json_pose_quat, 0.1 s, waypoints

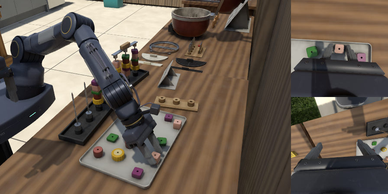R 422 -201 252, 0 0 -100, 0 100 0, 110. L 744 49 30, 54 2 -84, 4 -100 0, 41. Base. Camera 1011 -494 627, -41 74 -54, 88 48 0
{"right": {"position": [0.422, -0.201, 0.252], "rotation": [0.001, 0.000, -1.000, 0.000], "gripper": 0.110}, "left": {"position": [0.744, 0.049, 0.030], "rotation": [0.007, -0.959, -0.018, -0.283], "gripper": 0.041}, "base": [0.000, 0.000, 0.000]}

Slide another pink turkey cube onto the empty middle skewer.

{"right": {"rotation": [0.000, 0.000, -1.000, 0.000]}, "left": {"position": [0.743, 0.050, 0.025], "rotation": [0.007, -0.959, -0.020, -0.283], "gripper": 0.025}, "base": [0.000, 0.000, -0.001]}
